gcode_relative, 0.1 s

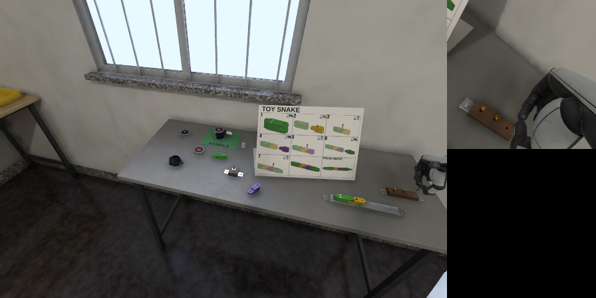R 790 -315 56, 1 -6 -100, 100 9 0, 0, tips 24 53 155, 26 76 157, 9 63 94, -15 59 84, -31 58 76. Base. Camera 22 186 678, 73 28 -63, 36 -93 0

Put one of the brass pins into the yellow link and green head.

G91 G1 X-3.5 Y7.3 Z4.2
